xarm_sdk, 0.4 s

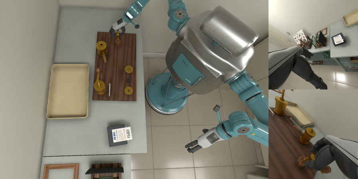R 281 -503 117, 5 5 -100, 88 -47 2, 37, tips 15 20 124, 21 71 125, 4 73 125. L 441 279 337, 0 0 -100, -100 0 0, 96, tips 15 12 123, 21 -106 124, 4 -106 125. Base. Camera 725 49 1142, -25 -17 -95, -76 65 9
right.set_servo_cartesian([281.0, -503.3, 117.2, 178.9, -3.8, 62.1])
right.set_gripper_position(325)
right.move_thumb(15.2, 20.4, 124.5)
right.move_index(21.1, 71.1, 125.5)
right.move_middle(4.0, 73.1, 125.4)
left.set_servo_cartesian([441.1, 278.9, 337.3, 180.0, 0.0, -89.9])
left.set_gripper_position(850)
left.move_thumb(15.2, 12.0, 123.1)
left.move_index(21.2, -105.7, 124.2)
left.move_middle(4.1, -106.2, 125.3)
base.move(0.0, 0.0, 0.0)

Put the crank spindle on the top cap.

right.set_servo_cartesian([281.0, -503.3, 115.2, 178.9, -3.8, 62.1])
right.set_gripper_position(307)
right.move_thumb(15.2, 21.5, 124.2)
right.move_index(21.1, 71.5, 125.2)
right.move_middle(4.0, 71.1, 124.4)
left.set_servo_cartesian([441.1, 279.0, 337.3, 180.0, 0.0, -89.9])
